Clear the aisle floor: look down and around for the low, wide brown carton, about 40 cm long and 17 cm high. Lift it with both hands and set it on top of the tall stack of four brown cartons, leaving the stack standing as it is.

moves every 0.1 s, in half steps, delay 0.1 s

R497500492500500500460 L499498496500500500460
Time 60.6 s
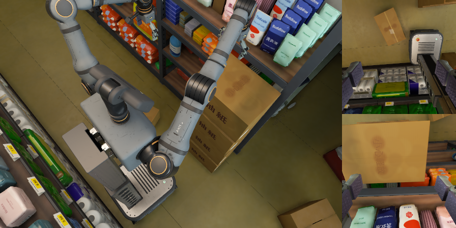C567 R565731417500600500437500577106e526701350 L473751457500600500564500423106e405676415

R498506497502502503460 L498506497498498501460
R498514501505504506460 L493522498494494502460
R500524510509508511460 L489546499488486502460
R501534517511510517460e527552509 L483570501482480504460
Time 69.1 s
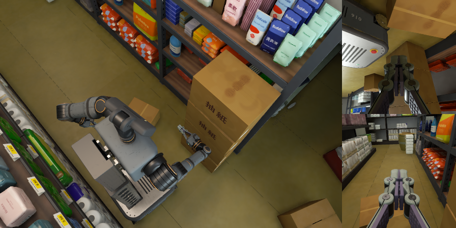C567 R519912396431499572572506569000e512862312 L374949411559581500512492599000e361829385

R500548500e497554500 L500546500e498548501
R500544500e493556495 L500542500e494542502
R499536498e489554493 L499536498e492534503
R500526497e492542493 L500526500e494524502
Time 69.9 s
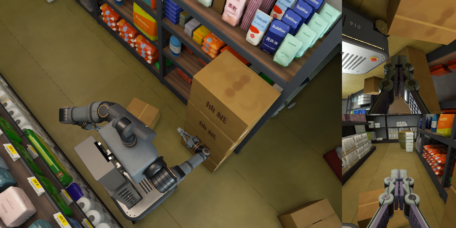C567 R519924396431499572572506569000e510876310 L374961411559581500512492599000e360840385

L500500497
R500506500e501506502 L500506497e500508500
R500514500e501514502 L500514497e500516500
R500524500e501526502 L500524500e500526500
R500534500e500536500 L500534500e500536500
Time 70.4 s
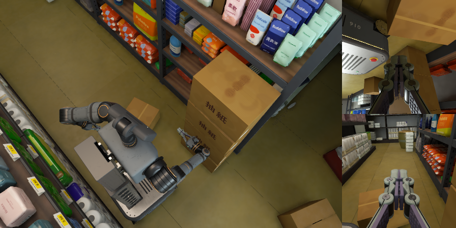C567 R519925396431499573572506569000e510877311 L374962411559581500512492599000e360841385

R500546497e501544502 L500544500e500546500
R500556497e505548503 L502554499e504558499
R500562497e511548507 L499562498e508566497
R502560499e509548508 L499562498e506566498
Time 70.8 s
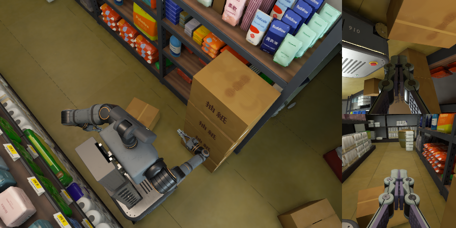C567 R519932396431499572572506569000e511883311 L374969411559581500512492599000e360848385

R500556500e505550503 L500556500e504560499
R500552500e501552502 L502552499e500554500
R499552498e500552500 L499550498e500552500
R500550497e499552498 L499550498e498550501
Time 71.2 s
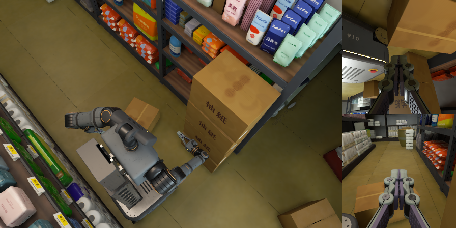C567 R519942396431499573572506569000e512892312 L374979411559581500512492599000e361859385

R500552497e500552500 L499550498e500552500
R502550499e500552500 L500550500e500550500
R500548500e499554498 L500548500e498550501
R500550500e500552500 L500550500e500552500
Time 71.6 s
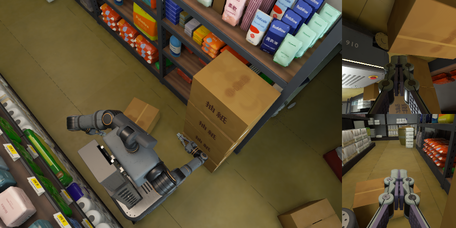C567 R519951396431499572572506569000e512900312 L374988411559581500512492599000e361868385

R499550498e500552500 L500550500e500552500
R499550498e500552500 L500550497e500552500
R500548500e499552498 L500548497e500550500
R500548500e499552498 L500548497e497548500
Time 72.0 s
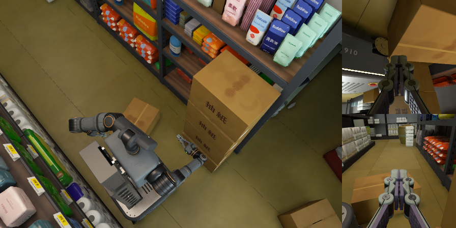C567 R519960396431499572572506569000e512909312 L374997411559581500512492599000e361876385

R502550499e500552500 L500550500e500552500
R500550497e500552500 L500550500e498550501
R500552497e500552500 L500550500e500552500
R500552500e501552502 L500550500e500552500
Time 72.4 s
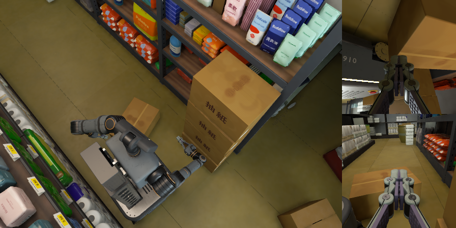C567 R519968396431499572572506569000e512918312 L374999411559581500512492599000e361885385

R500552500e500552500 L500550500e500552500
R500550500e499554498 L500550500e498552501
R499550498e499554498 L500550500e498552501
R499550498e499554498 L500550500e498550501
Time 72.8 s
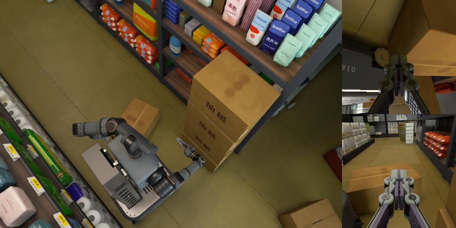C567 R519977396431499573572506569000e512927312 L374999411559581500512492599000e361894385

R500552500e501552502 L500552500e500554500
R502552499e500552500 L500552500e500554500
R502548499e499554498 L500550500e498550501
R502542499e492556493 L499542498e494542502
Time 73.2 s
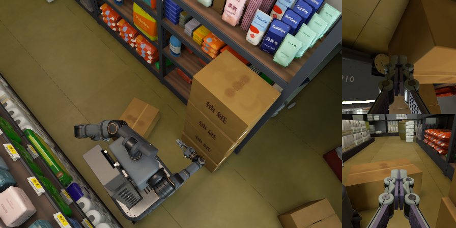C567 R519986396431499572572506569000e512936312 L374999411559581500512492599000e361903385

R500534500e488554492 L499534498e490532503
R499524498e492538493 L500524500e492522503
R500512500e496520498
L502504499
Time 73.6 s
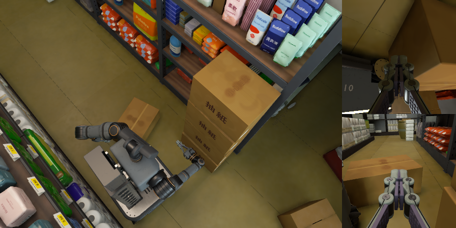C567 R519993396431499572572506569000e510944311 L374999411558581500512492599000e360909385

hold
hold
L500506497502498503500
L501514494506496508500
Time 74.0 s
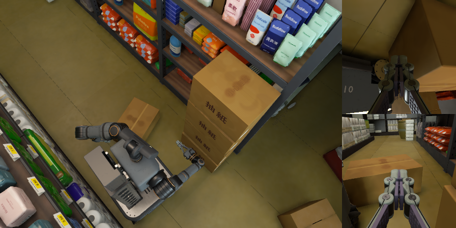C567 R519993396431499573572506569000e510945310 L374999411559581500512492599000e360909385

L506528495512490516500
L514538502516488520500
L522536518515488519500
L527528534510492513500
